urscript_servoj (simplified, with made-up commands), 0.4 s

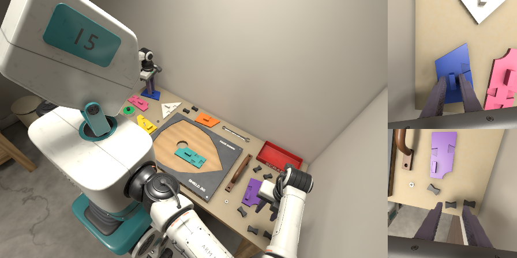R joints 75 107 -71 114 -84 93 4, 280 -519 136, 0 0 -100, 8 -100 0, 44. L joints 91 30 -118 37 113 -75 107, 622 379 23, 0 0 -100, -97 -23 0, 28. Torso joints 390. Base. Camera -87 -414 882, 55 34 -76, 58 -81 5
right: servoj([1.3108, 1.8649, -1.2384, 1.9977, -1.4685, 1.6202, 0.0641])
right: rq_move(167)
left: servoj([1.5916, 0.5176, -2.0541, 0.6380, 1.9734, -1.3078, 1.8662])
left: rq_move(198)
set_torso([0.390])
set_base([0.000, 0.000, 0.0000])

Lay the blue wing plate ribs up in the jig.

left: rq_move(254)
set_base([0.000, 0.000, 0.0003])
